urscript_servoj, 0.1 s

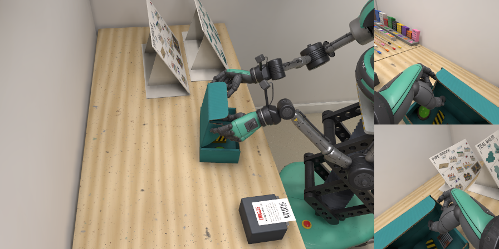R joints 44 7 -54 96 -13 -72 119, 588 95 174, 54 62 -57, 76 -65 1, 34, tips 15 15 124, 15 83 125, 6 45 78, -10 40 66, -22 39 60. L joints 8 13 -5 124 -14 -68 94, 556 247 168, 74 -35 -57, -43 -90 0, 33, tips 15 -15 124, 14 -82 126, 6 -44 76, -10 -40 66, -22 -39 60. Torso joints 270. Base. Camera 499 1038 1001, 14 -67 -73, -97 -23 2
servoj([0.7709, 0.1160, -0.9490, 1.6792, -0.2262, -1.2522, 2.0854]) # right
rq_move(166) # right
set_thumb([0.015, 0.015, 0.124]) # right
set_index([0.015, 0.083, 0.125]) # right
set_middle([0.006, 0.045, 0.078]) # right
set_ring([-0.010, 0.040, 0.066]) # right
set_little([-0.022, 0.039, 0.060]) # right
servoj([0.1358, 0.2226, -0.0824, 2.1644, -0.2367, -1.1802, 1.6401]) # left
rq_move(168) # left
set_thumb([0.015, -0.015, 0.124]) # left
set_index([0.014, -0.082, 0.126]) # left
set_middle([0.006, -0.044, 0.076]) # left
set_ring([-0.010, -0.040, 0.066]) # left
set_little([-0.022, -0.039, 0.060]) # left
set_torso([0.270])
set_base([0.000, 0.000, 0.0000])

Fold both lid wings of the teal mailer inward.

servoj([0.7731, 0.1129, -0.9500, 1.6656, -0.2172, -1.2411, 2.0824]) # right
rq_move(207) # right
set_index([0.016, 0.073, 0.125]) # right
set_middle([0.006, 0.046, 0.079]) # right
set_ring([-0.010, 0.040, 0.065]) # right
servoj([0.1391, 0.2218, -0.0854, 2.1590, -0.2313, -1.1789, 1.6385]) # left
rq_move(210) # left
set_index([0.015, -0.071, 0.126]) # left
set_middle([0.006, -0.044, 0.074]) # left
set_ring([-0.010, -0.041, 0.066]) # left
set_little([-0.021, -0.039, 0.059]) # left
set_base([0.000, 0.000, 0.0003])
